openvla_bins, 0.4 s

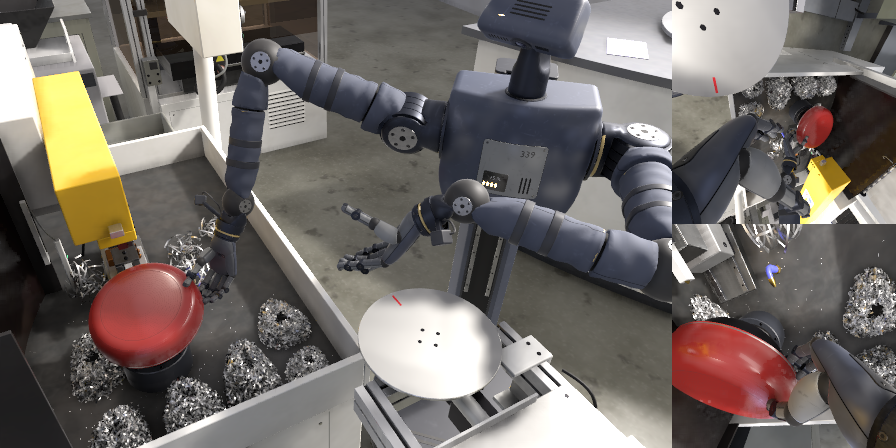R -324 147 1205, -52 72 -47, 10 59 80, 42, tips 17 18 124, 20 73 124, 5 78 126, -13 77 122, -28 76 110. L 18 26 956, -96 -18 23, 5 -87 -49, 96, tips 15 12 123, 21 -105 124, 4 -106 125, -13 -107 121, -28 -104 102. Camera 1061, 1 -80 -60

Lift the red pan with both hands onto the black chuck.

131 134 134 128 128 128 147 127 119 129 128 135 128 129 135 129 128 134 128 128 135 128 128 128 128 128 128 128 255 128 128 128 128 128 128 128 128 128 128 128 128 128 128 128
